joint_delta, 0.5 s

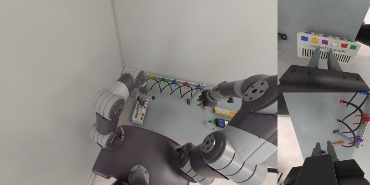R joints 18 8 22 110 9 28 -126, 432 -293 1126, 24 0 -97, 96 18 23, 24. L joints -13 27 51 83 0 18 105, 407 107 918, 0 0 -100, -100 -3 0, 28. Torso joints 825. Base. Camera 12 20 1690, 55 17 -82, 30 -96 0

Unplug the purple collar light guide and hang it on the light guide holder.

done
